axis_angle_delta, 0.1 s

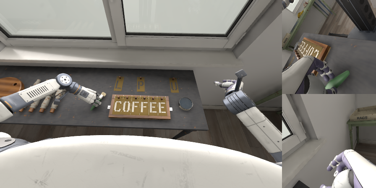R 498 -400 956, 74 20 -64, 26 -96 0, 21, tips 15 22 124, 15 72 125, 6 43 74, -10 40 66, -22 39 60. L 405 323 788, 19 -8 -98, 40 92 0, 20, tips 15 -29 125, 24 -63 126, 6 -65 126, -10 -40 66, -22 -39 60. Base. Head 4 60. Camera 117 5 1439, 50 4 -87, 7 -100 0

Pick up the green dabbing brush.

right position: 0.0 0.0 0.0; gripper: 2.1; thumb: 0.0 0.0 0.0; index: 0.0 0.0 0.0; middle: 0.0 0.0 0.0; ring: 0.0 0.0 0.0; little: 0.0 0.0 -0.1
left position: 0.0 0.0 -0.9; rotation: 0.87 -0.41 -0.29 0.1; gripper: 0.2; thumb: 0.0 -0.5 0.0; index: 0.0 0.6 0.0; middle: 0.0 0.6 0.0; ring: 0.0 0.0 0.0; little: 0.0 0.0 0.0
base: 0.0 0.0 0.0
